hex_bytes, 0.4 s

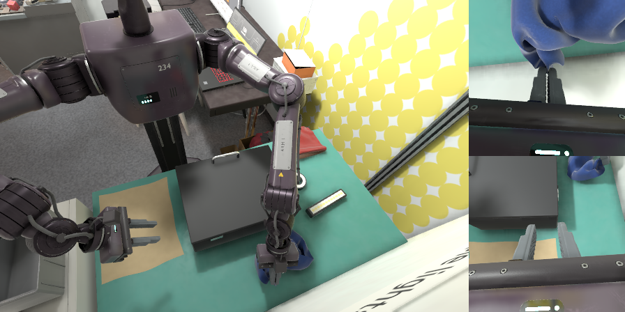R -175 597 177, 65 71 26, 37 0 -93, 30. L 164 768 93, 4 84 -54, 100 0 7, 2. Base. Camera 848, 5 82 58, 100 -6 0

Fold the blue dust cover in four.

800800800800800800B9476681852080284680EFFF800800800
